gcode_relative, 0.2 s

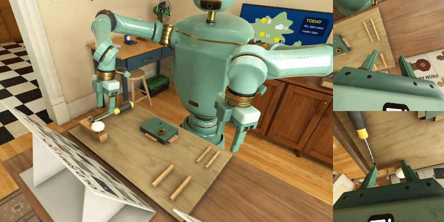R 558 -166 112, 17 0 -99, 6 100 1, 66. L 502 309 188, 1 -1 -100, 50 86 -1, 60. Base. Camera 938 426 551, -66 -50 -56, -62 78 4

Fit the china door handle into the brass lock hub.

T1 G91 G1 X33.5 Y17.9 Z4.6 A-0.4 B-3.5 C1.1 S69.6
